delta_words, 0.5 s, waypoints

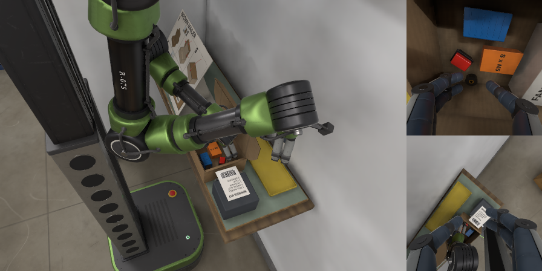R 212 531 402, 13 99 5, -39 10 -92, 39, tips 0 -29 146, 12 28 147, -12 27 147. L 111 821 604, 25 96 9, -39 1 92, 39, tips 0 29 146, 12 -27 146, -12 -27 147. Base. Camera 885, 2 77 63, 100 -2 0

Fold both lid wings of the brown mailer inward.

R left 1 away 1 tipaway 0 open 1t500500500i500500500m500500500 L left 91 up 96 away 60 tipnear 21 ccw 34 tipright 10 open 1t500500500i500499500m500499500 B500500500
